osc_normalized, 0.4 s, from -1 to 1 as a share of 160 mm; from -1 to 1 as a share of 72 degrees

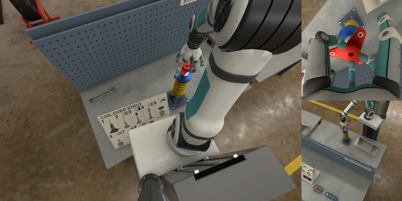R 417 -187 379, -2 0 -100, 99 16 -2, 41, tips 0 -31 133, 89 -29 145, 16 21 132, -16 23 132, -89 -29 145. Base. Head -19 64. Camera 0 166 983, 42 -14 -90, -32 -95 0

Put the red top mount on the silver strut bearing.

[-0.017, 0.000, -0.127, 0.000, 0.001, -0.005, 0.67, 0.000, 0.000, 0.000, 0.000, 0.000, 0.000, 0.000, 0.000, 0.000, 0.000, 0.000, 0.000, 0.000, 0.000, 0.000, 0.000, 0.000, 0.000, 0.000, 0.000]
